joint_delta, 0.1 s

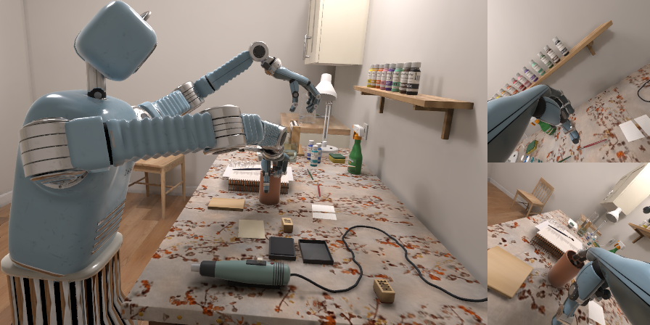R joints 117 -4 -91 48 -58 34 162, 479 409 95, -1 -3 -100, 11 99 -4, 108, tips 16 23 126, 26 165 123, 6 182 124, -9 59 62, -21 57 57. L joints 51 97 -2 73 84 -77 4, 578 550 334, 0 1 -100, -98 -17 0, 46, tips 16 -58 128, 25 -121 127, 7 -120 127, -11 -121 122, -27 -124 106. Torso joints 241. Camera 474 -767 460, -7 97 -25, 100 8 4

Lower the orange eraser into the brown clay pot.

R469483521480453508502500t500500500i499499502m501499500r499499501l501501499 L499499500500500501500501t500500500i500500500m500499500r500500500l500501500 T501
